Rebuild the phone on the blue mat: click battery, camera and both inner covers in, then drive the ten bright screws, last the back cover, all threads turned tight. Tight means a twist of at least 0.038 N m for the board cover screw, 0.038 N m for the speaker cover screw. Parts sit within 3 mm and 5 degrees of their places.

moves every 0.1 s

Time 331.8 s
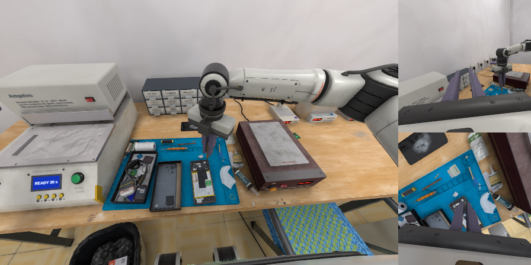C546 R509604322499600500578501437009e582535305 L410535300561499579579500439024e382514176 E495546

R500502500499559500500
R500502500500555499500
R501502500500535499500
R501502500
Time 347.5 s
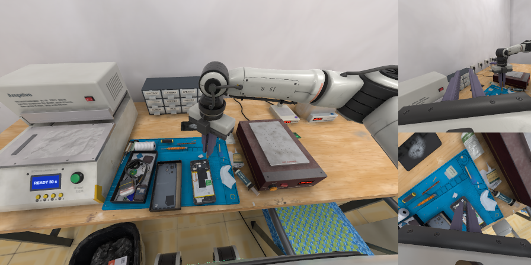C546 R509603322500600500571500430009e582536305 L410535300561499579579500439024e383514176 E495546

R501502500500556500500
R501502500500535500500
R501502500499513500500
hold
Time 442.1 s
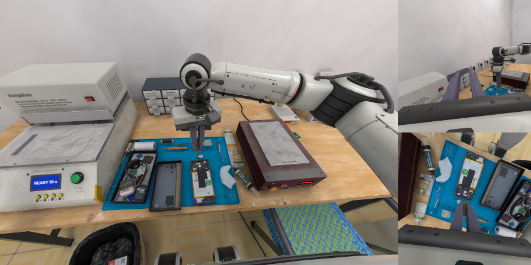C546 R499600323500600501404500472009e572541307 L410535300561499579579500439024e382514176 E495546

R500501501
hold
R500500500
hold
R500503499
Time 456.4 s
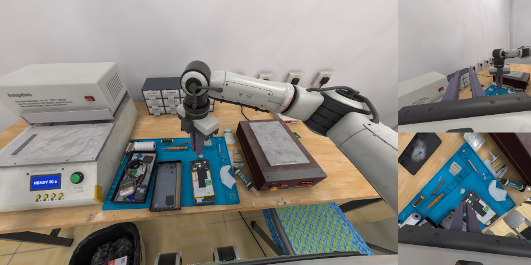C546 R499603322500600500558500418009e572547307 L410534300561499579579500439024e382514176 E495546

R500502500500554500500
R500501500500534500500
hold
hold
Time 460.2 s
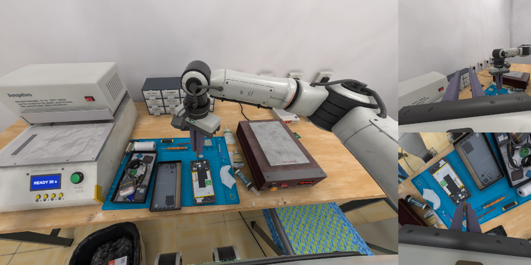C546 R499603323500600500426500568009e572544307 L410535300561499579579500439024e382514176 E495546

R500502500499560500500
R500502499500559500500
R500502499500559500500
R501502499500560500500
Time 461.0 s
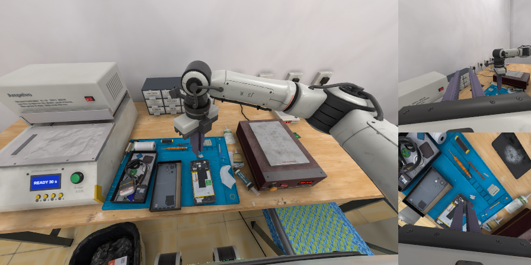C546 R499603322500600500582500558009e572546307 L410534300561499579579500439024e382514176 E495546

R500502500500560500500
R500502499500559500500
R500502499500559500500
R500502500499560500500
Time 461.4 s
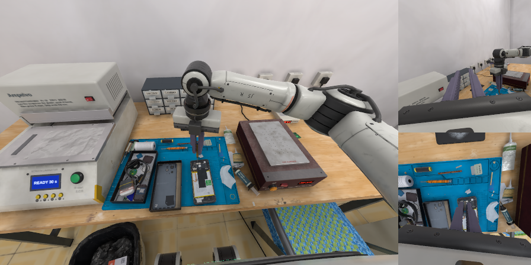C546 R499603322499600501596501473009e572547307 L410534300561499579579500439024e382514176 E495546

R499502500499560500500
R500502500499559499500
R500502500500559499500
R500502500500556500500
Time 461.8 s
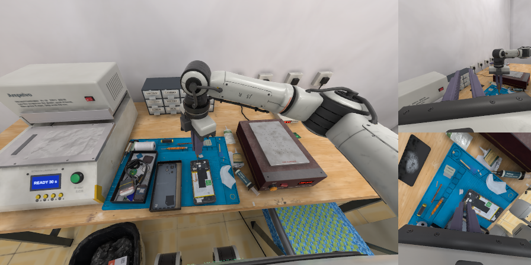C546 R499603323500600500539500408009e571548307 L410534300561499579579500439024e383514176 E495546

R500502500500535500500
R500502500499513500500
hold
R500502499
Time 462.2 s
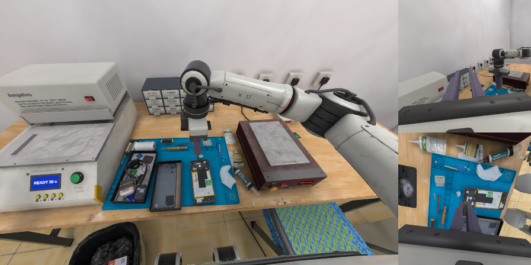C546 R499603323500600500509500400009e571548307 L410534300561499579579500439024e382514176 E495546

R500501499500500500500
R500500499
R500498500500496500500
R500498500500476500500
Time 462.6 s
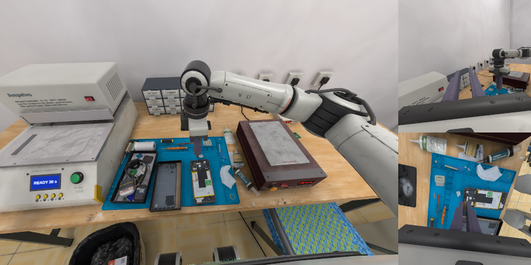C546 R499603322500600500512500401009e571548307 L410534300561499579579500439024e382514176 E495546

R500499500500454500500
R500500500500444500500
R500500500500442500500
R500500500500441500500
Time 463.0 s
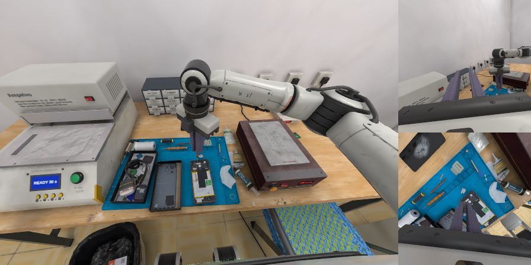C546 R499603322500600500578500438009e571547307 L410534300561499579579500439024e382514176 E495546

R500500500500441500500
R500500500500442500500
R501500500500442500500
R501500500500442501500
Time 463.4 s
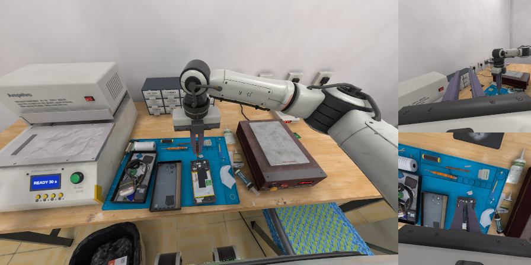C546 R499603322500600500598500522009e572546307 L410534300561499579579500439024e382514176 E495546

R500500500500442501500
R500500500500441500500
R500500500500441500500
R500500501500442500500
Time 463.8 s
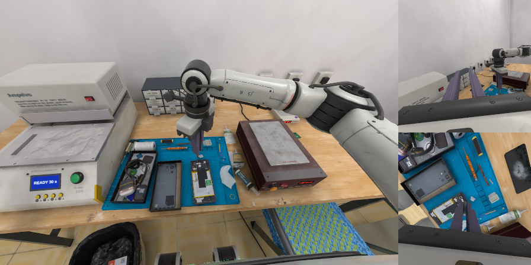C546 R499603322500600500544500590009e572545307 L410534300561499579579500439024e383514176 E495546

R501500501500442500500
R500500500500441500500
R500500500500441500500
R500500501500442500500
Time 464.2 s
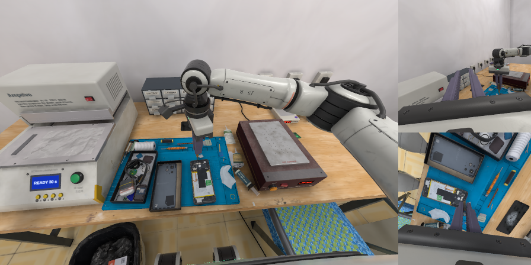C546 R499603323500600500468500595009e572544307 L410534300561499579579500439024e382514176 E495546

R500500501500442500500
R500500500500442500500
R500500500500442500500
R499500500500441500500
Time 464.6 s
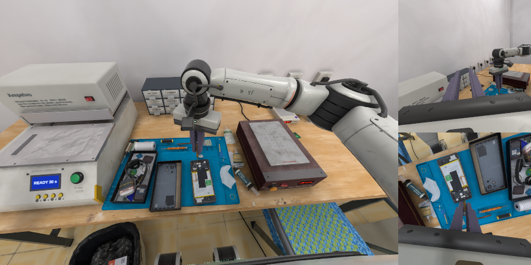C546 R499603323500600500403500525009e572543307 L410534300561499579579500439024e382514176 E495546

R499500500500445500500
R500501500500466500500
R500503499500493500500
R501503499500523500500
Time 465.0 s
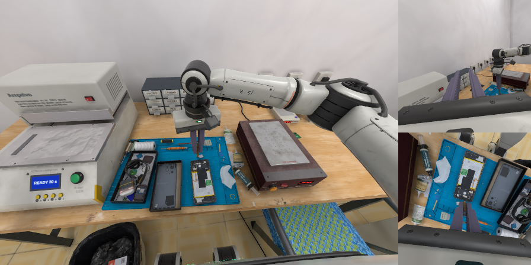C546 R499603323500600500403500475009e572543307 L410534300561499579579500439024e382514176 E495546

R501502500500547500500
R501502500500557500500
R500502500500559500500
R500502500500560500500
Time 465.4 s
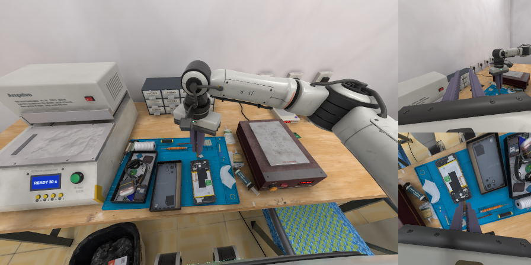C546 R499603323500600500413500550009e572544307 L410535300561499579579500439024e382514176 E495546

R501502500500560500500
R501502500500559500500
R500502499500559500500
R500502499500560500500
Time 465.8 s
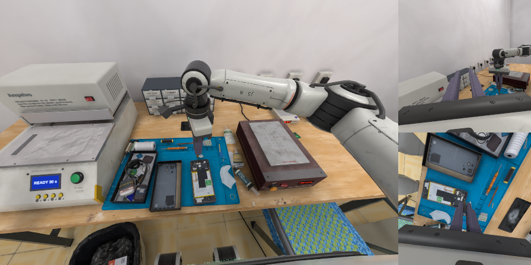C546 R499603323500600500484500599009e572544307 L410534300561499579579500439024e382514176 E495546

R500502499500560500500
R500502499500560500500
R500502499500559500500
R500502499500559500500
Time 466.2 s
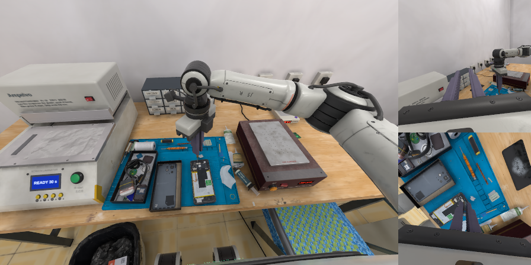C546 R499603322500600500567500574009e572545307 L410534300561499579579500439024e382514176 E495546

R500502499500560500500
R499502500500560500500
R499502500500559500500
R499502500500559501500
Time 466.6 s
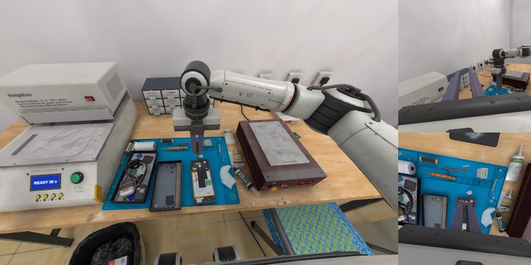C546 R499603322500600500600500495009e572546307 L410534300561499579579500439024e382514176 E495546

R499501500500560501500e500508499
R500501500500560500500
R500502500500559500500
R500502500500558500500
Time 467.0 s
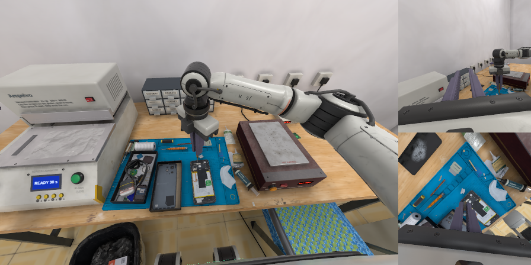C546 R499604323500600501558501418009e571549307 L410535300561499579579500439024e382514176 E495546

R500502500499554500500
R500502500499534500500
R500502499500512500500
R500502499500502500500
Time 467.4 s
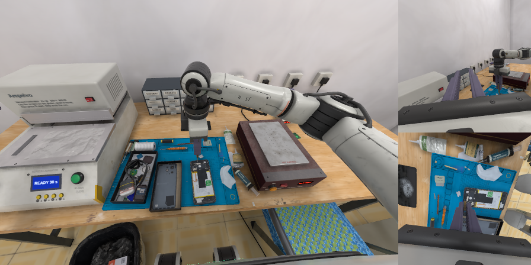C546 R499604322500600501509501400009e571550307 L410535300561499579579500439024e382514176 E495546

hold
R500501500
R500500500
R500499500500495500500
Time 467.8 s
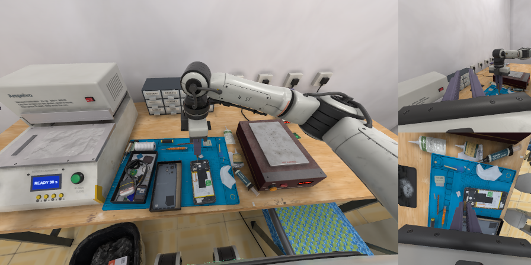C546 R499604323500600500509500400009e571550306 L410535300561499579579500439024e382514176 E495546

R499498500500475500500
R500499500500453500500
R500500500500444500500
R500499500500442500500
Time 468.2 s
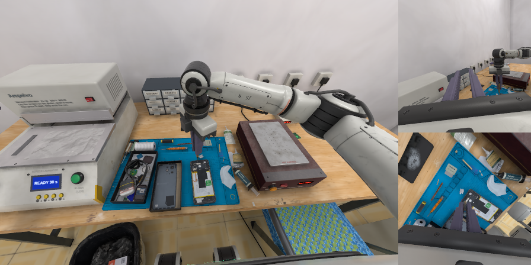C546 R499603322500600500563500422009e571549307 L410535300561499579579500439024e382514176 E495546

R500499500500442500500
R501500500500442500500
R501500500500441500500
R500500500500441500500
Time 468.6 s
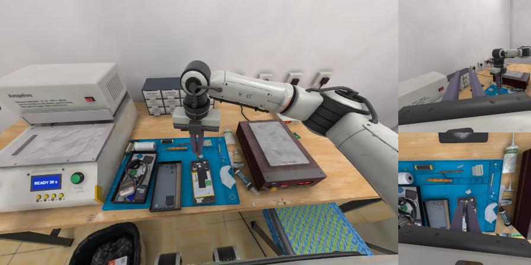C546 R499603322500600500600500500009e571547307 L410535300561499579579500439024e382514176 E495546

R500500500500442500500
R501500500500442501500
R501500500500442501500
R500500501500442500500
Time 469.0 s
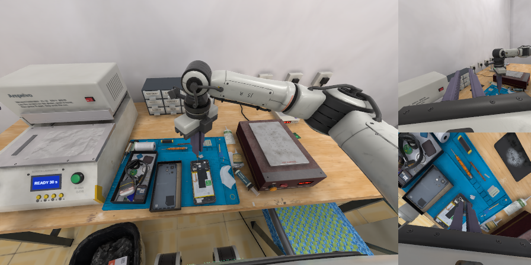C546 R499603322500600500563500578009e572546307 L410535300561499579579500439024e382514176 E495546

R500500501500441500500
R500500500500441500500
R500500500500442500500
R500500500500442500500
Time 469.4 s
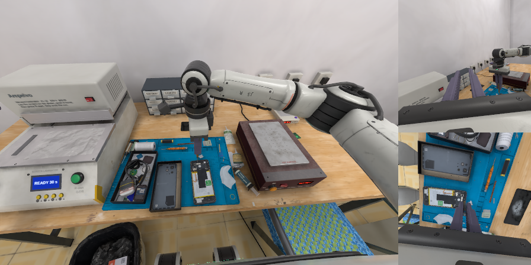C546 R499603323500600500490500599009e572545307 L410535300561499579579500439024e382514176 E495546

R500500501500441500500
R500500501500441500500
R500500500500442500500
R499500500500442500500
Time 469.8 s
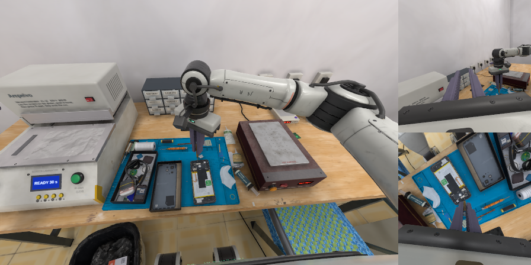C546 R499603323500600500411500545009e572544307 L410535300561499579579500439024e382514176 E495546

R499500500500442500500
R500500500500446500500
R500502500500466500500
R500503499500492500500
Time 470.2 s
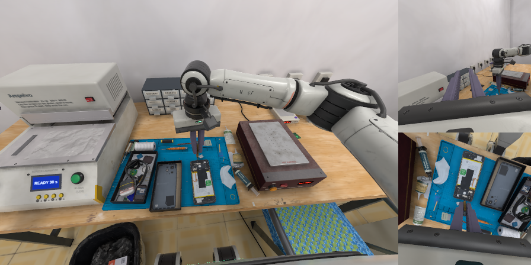C546 R499603323500600500403500474009e572544307 L410535300561499579579500439024e382514176 E495546

R501502499500523500500
R501502500500547500500
R501502500500557500500
R501502500500559500500
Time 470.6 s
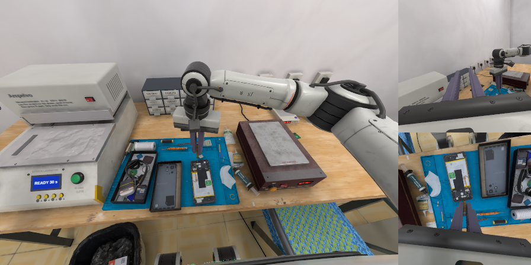C546 R499604323500600500405500530009e572544307 L410535300561499579579500439024e382514176 E495546

R500502500500559500500
R500502500500559500500
R500502499500559500500
R500502499500559500500
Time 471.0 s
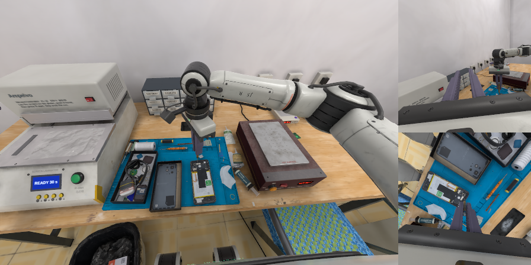C546 R499604323500600500463500593009e572545307 L410535300561499579579500439024e382514176 E495546

R500502499500559500500
R500502499500560501500
R500502499500560501500
R500502500499559500500
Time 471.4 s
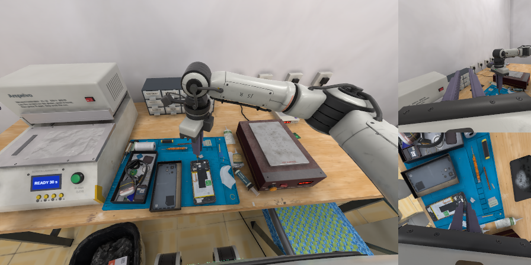C546 R499604322500600500549500587009e572546307 L410535300561499579579500439024e382514176 E495546

R500502500499559500500
R500502499500559500500
R499502499500559500500
R499501500500559500500
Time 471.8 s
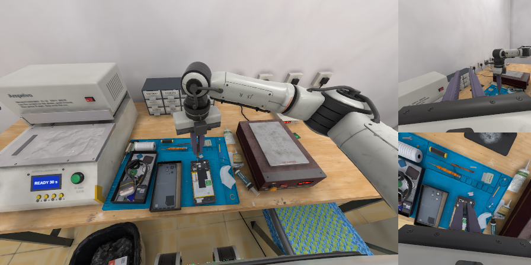C546 R499604322500600500596500528009e572547307 L410535300561499579579500439024e382514176 E495546

R499501500500560500500
R500502500500560500500
R500501499500559500500
R499501500500558500500e499509499
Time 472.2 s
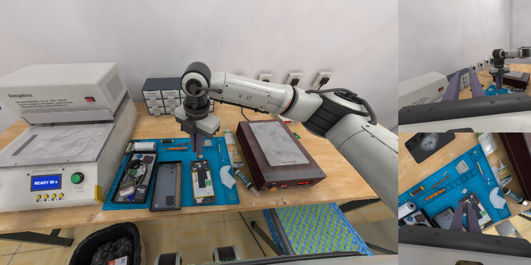C546 R499604322500600500574500433009e572549307 L410535300561499579579500439024e382514176 E495546

R499502500500558500500
R500502500499555500500
R500501500499534501500
R500502500500512500500
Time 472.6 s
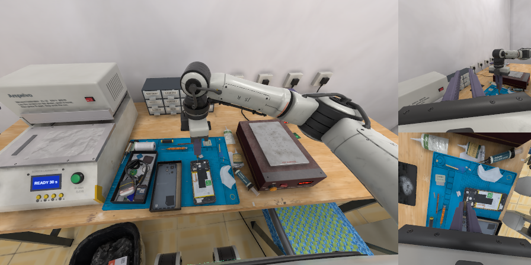C546 R499604322500600500511500401009e571551306 L410535300561499579579500439024e382514176 E495546

R500501500500502500500
hold
R500501500
R500500500
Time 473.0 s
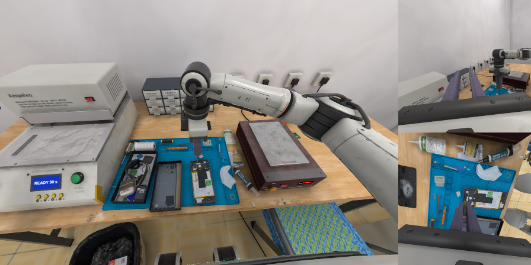C546 R499604322500600500509500400009e571551306 L410535300561499579579500439024e382514176 E495546

R499498500500496500500
R499498500500475500500
R500499500500453500500
R501500500500443500500
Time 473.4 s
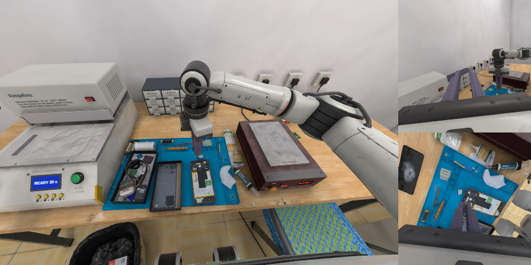C546 R499603322500600500535500406009e571550307 L410535300561499579579500439024e382514176 E495546

R501500500500442500500
R500500500500442500500
R500500500500442500500
R500500500500441500500
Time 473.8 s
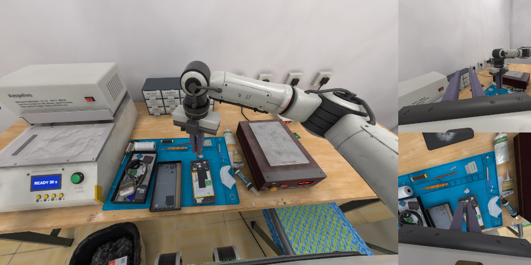C546 R499603322500600500598500478009e571548307 L410535300561499579579500439024e382514176 E495546

R500500500500441501500
R500500500500442501500
R501500500500442500500
R501500501500442500500
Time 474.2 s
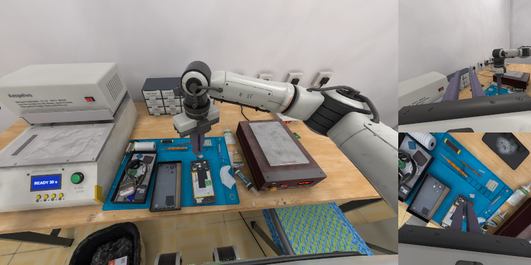C546 R499603322500600500578500562009e572547307 L410535300561499579579500439024e382514176 E495546

R500500501500442500500
R500500501500441500500
R500500500500441500500
R500500500500442500500
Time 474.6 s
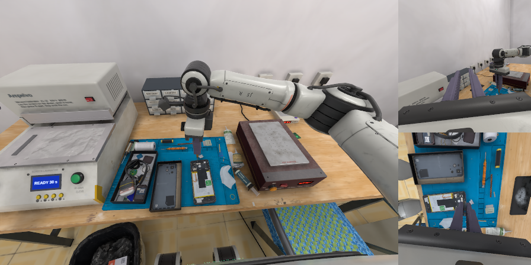C546 R499603323500600500501500600009e572546307 L410535300561499579579500439024e382514176 E495546

R500500500500442500500
R500500500500441500500
R500499501500441500500
R500499501500442500500
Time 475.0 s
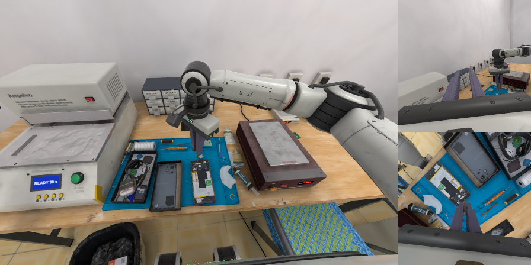C546 R499603323500600500423500563009e572545307 L410535300561499579579500439024e382514176 E495546

R500500500500442500500
R500500500500442500500
R499500500500446500500
R500502499500466500500
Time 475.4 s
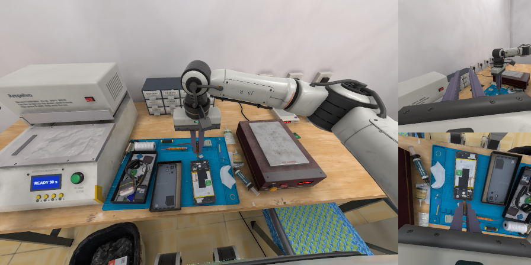C546 R499603323500600500401500483009e572544307 L410535300561499579579500439024e382514176 E495546

R500504499500492500500
R501503500500523500500
R500502500500547500500
R501502500500557500500
